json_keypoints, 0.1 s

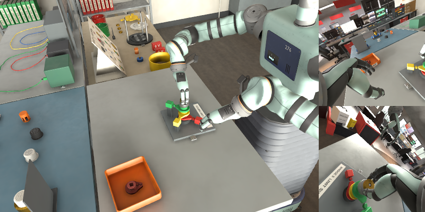R 475 -43 126, -1 -1 -100, 22 98 -2, 22, tips 12 23 104, 20 58 105, 5 58 105. L 463 185 191, 3 -39 -92, -100 -9 0, 48, tips 13 -8 105, 20 -70 106, 5 -70 106. Base. Camera 736 682 754, -16 -74 -65, -96 27 -7
{"right": {"points": [476.1, -41.0, 246.4, 470.9, -63.2, 126.7, 480.0, -22.2, 126.1], "thumb": [12.4, 23.2, 104.0], "index": [19.9, 57.8, 105.2], "middle": [4.7, 57.7, 105.0]}, "left": {"points": [458.5, 231.6, 301.0, 428.5, 181.7, 190.6, 496.7, 187.7, 190.6], "thumb": [12.8, -8.5, 104.7], "index": [20.3, -69.5, 105.8], "middle": [4.9, -69.6, 105.6]}, "base": [0.0, 0.0, 0.000]}

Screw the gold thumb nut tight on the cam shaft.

{"right": {"points": [476.0, -42.1, 245.9, 465.4, -53.5, 126.2, 483.7, -33.3, 125.7], "thumb": [13.4, 32.2, 102.0], "index": [18.9, 52.8, 104.2], "middle": [4.7, 52.7, 104.0]}, "left": {"points": [459.1, 231.1, 300.6, 429.0, 181.2, 190.2, 497.2, 187.3, 190.1], "thumb": [12.8, -8.7, 104.7], "index": [20.3, -69.7, 105.8], "middle": [4.9, -69.0, 105.6]}, "base": [-0.1, -0.1, 0.000]}
